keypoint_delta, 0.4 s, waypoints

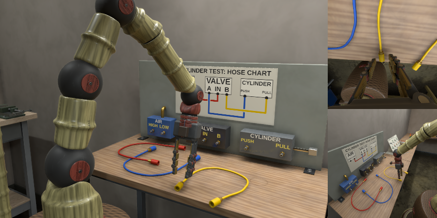R 63 442 994, -14 98 -17, 89 4 -46, 42. Base. Camera 513, 0 21 98, 100 1 0

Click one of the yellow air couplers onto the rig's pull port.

R502506504500500500500500500
